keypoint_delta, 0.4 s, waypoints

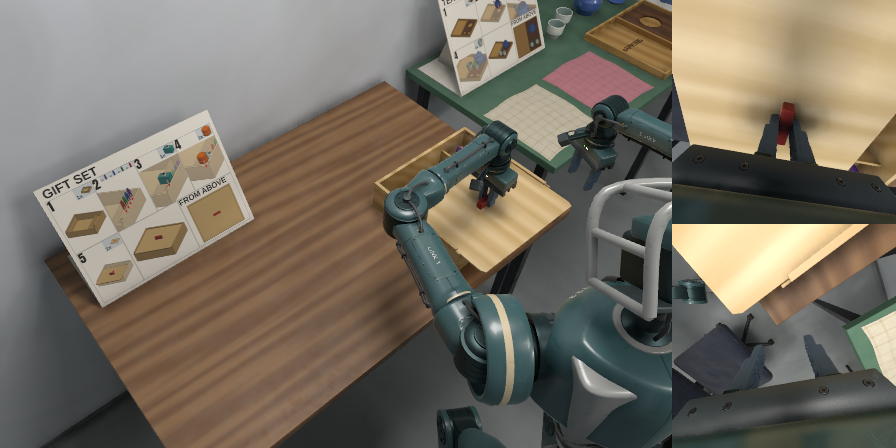R 620 1065 1056, 0 100 1, -32 0 95, 55. L 376 1076 991, 8 100 6, -64 1 77, 16. Base. Camera 1172, 0 76 64, 100 -1 0

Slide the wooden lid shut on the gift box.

R501500501498499498498499499 L479500525512500488492500512 B500500500
